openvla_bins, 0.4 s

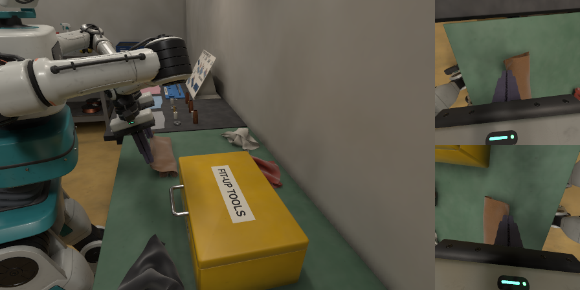R -236 47 871, 23 84 50, -94 32 -10, 2. L -282 -43 1041, 22 83 51, 95 -31 10, 2. Base. Camera 511, 3 -89 -46

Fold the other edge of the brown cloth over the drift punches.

121 144 135 128 128 128 9 122 144 134 128 128 128 0 128 128 128
